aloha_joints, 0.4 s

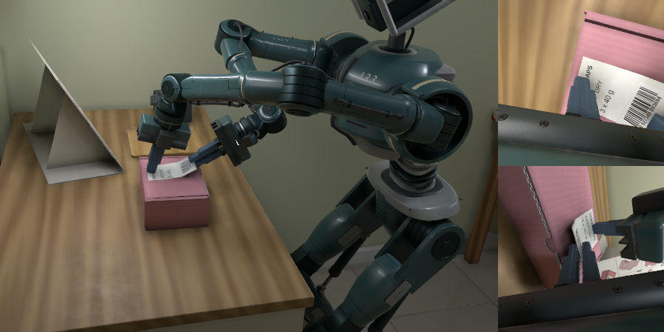R joints 101 13 -113 117 -147 88 26, 497 -9 905, 87 -1 -50, 50 -1 87, 6. L joints 107 4 -117 64 -73 61 -35, 598 -16 892, 27 -12 -96, -96 0 -27, 0. Torso joints 300. Base. Camera 728 1129 1464, -27 -86 -44, -96 27 7
[1.861, 0.064, -2.037, 1.113, -1.267, 1.066, -0.608, 0.00, 1.768, 0.226, -1.977, 2.038, -2.566, 1.542, 0.454, 0.06, 0.300, 0.000, 0.000, 0.000]

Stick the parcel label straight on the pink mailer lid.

[1.853, 0.062, -2.040, 1.110, -1.270, 1.061, -0.608, 0.00, 1.768, 0.227, -1.975, 2.043, -2.564, 1.544, 0.455, 0.10, 0.300, 0.000, 0.000, 0.000]
